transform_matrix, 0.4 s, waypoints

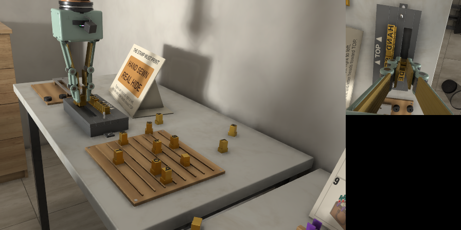R 746 370 75, 0 0 -100, -100 0 0, 15. Camera 450 -512 369, 55 75 -36, 82 -57 6
matrix: 0.002 -1.000 0.004 0.746 -1.000 -0.002 0.004 0.370 -0.004 -0.004 -1.000 0.075; gripper: 0.015

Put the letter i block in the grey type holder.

matrix: 0.002 -1.000 0.004 0.746 -1.000 -0.002 0.003 0.372 -0.003 -0.004 -1.000 0.062; gripper: 0.000
